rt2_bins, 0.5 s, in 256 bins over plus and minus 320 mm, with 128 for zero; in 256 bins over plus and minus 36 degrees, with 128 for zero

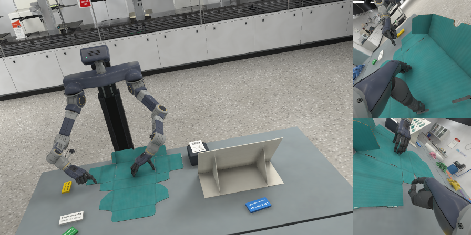R 616 -211 827, 9 13 -99, 57 81 16, 0, tips 33 78 95, 29 110 121, 5 40 64, -10 38 59, -22 37 54. L 617 128 814, 2 -5 -100, 4 100 -4, 96, tips 15 13 122, 21 -106 124, 4 -106 125, -13 -107 122, -28 -104 102. Base. Camera 2021 159 1932, -86 13 -50, 23 96 -14

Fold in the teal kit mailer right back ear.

0 129 131 117 128 128 128 255 128 128 128 128 128 128 128 128 128 128 128 128 128 128 128 128 128 128 128 128 128 0 128 128 128 128 128 128 128 128 128 128 128 128 128 128 128 128 128 128
